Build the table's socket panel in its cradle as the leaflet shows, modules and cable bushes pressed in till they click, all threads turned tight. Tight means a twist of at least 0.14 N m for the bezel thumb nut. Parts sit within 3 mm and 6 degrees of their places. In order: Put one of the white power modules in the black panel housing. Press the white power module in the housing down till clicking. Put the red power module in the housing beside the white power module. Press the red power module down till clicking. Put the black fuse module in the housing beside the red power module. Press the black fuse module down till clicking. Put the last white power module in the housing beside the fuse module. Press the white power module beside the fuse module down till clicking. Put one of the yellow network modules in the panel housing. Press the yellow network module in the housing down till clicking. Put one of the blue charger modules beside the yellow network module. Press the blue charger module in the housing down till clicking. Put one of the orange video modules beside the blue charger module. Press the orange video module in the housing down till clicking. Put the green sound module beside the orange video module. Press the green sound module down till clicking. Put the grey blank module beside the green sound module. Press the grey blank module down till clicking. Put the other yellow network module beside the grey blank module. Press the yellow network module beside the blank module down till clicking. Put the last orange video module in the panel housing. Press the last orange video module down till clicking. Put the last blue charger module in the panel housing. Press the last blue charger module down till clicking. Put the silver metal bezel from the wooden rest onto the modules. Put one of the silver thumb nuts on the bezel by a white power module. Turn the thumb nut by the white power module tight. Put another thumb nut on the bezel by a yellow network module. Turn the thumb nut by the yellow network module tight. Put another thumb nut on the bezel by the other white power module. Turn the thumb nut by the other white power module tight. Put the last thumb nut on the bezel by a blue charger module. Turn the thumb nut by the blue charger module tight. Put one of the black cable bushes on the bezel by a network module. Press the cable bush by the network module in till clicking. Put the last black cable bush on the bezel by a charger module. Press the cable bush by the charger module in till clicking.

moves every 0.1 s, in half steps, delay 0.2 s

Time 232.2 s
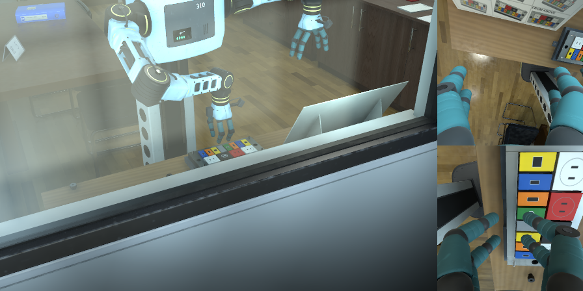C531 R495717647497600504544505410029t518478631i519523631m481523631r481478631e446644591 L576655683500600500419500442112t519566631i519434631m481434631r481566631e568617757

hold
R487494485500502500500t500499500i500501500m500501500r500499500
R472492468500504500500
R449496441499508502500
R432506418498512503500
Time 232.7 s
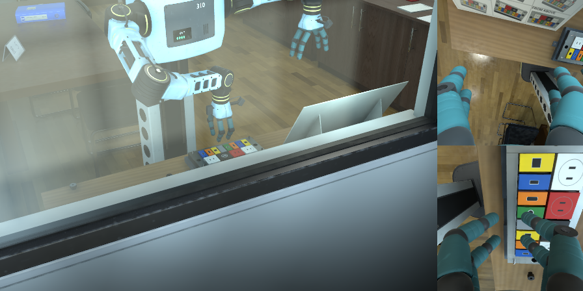C531 R494717646497600504543505410029t518477631i519523631m481523631r481478631e443643590 L576655683500600500419500442112t519566631i519434631m481434631r481566631e568617757

R420516401496514505500
R413522393496516505500
R408524390494516505500
R408522390494518505500
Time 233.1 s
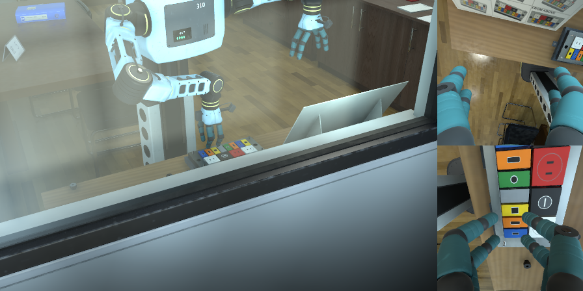C531 R483718631496600503537504407030t518477631i519523631m481524631r481477631e426638583 L576655683500600500419500442112t519566631i519434631m481434631r481566631e568617757

R408522390494518505500
R410522391495516504500
R415524394495516504500
R423526406495514504500
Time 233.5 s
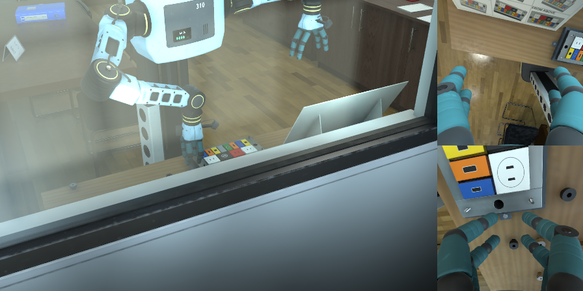C531 R467722612494600501526502404030t518477631i519523631m481524631r481477631e406633582 L576655683500600500419500442112t519566631i519434631m481434631r481566631e568617757

R441528429495510504500
R460528454498506503500
R480520477
hold
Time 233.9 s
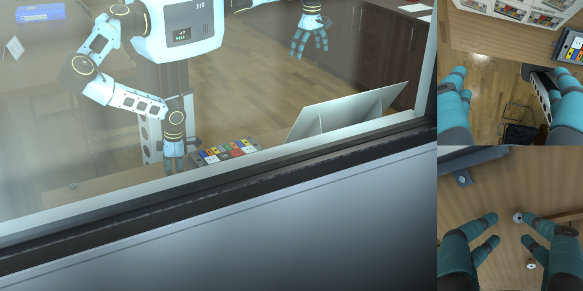C531 R454727596492600499519500402030t518477631i519523631m481524631r481477631e395631584 L575655683500600500419500442112t519566631i519434631m481434631r481566631e568617757

hold
hold
R497498500
hold
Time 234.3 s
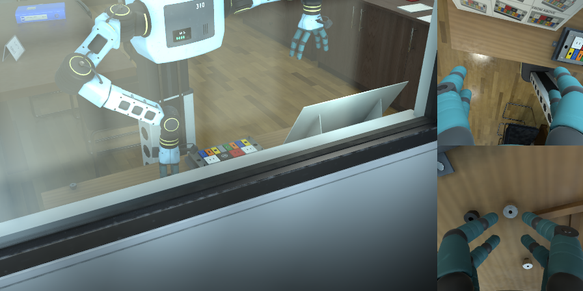C531 R452729594491600499518500402030t518477631i519523631m481524631r481477631e395631584 L575655683500600500419500442112t519566631i519434631m481434631r481566631e568617757

R498504499
R499514502498500499500
R499520502
R499520502
R499516502
